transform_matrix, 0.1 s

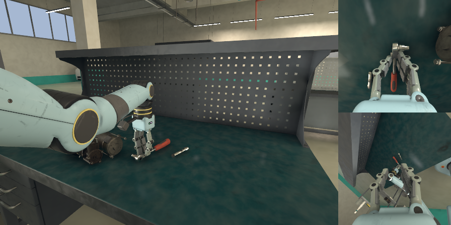R 687 -26 510, 31 40 -86, -67 -55 -50, 34. L 638 372 25, -1 -1 -100, 18 98 -1, 14. Head 26 16. Camera 158 40 338, 87 42 -27, 44 -90 0
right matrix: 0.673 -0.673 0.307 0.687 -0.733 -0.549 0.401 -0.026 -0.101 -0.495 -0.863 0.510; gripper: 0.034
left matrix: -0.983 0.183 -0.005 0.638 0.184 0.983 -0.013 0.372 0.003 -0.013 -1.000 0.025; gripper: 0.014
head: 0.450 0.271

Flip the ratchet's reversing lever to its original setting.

right matrix: 0.672 -0.674 0.306 0.688 -0.733 -0.550 0.400 -0.025 -0.102 -0.494 -0.864 0.510
left matrix: -0.983 0.184 -0.004 0.638 0.184 0.983 -0.005 0.374 0.003 -0.006 -1.000 0.017; gripper: 0.012
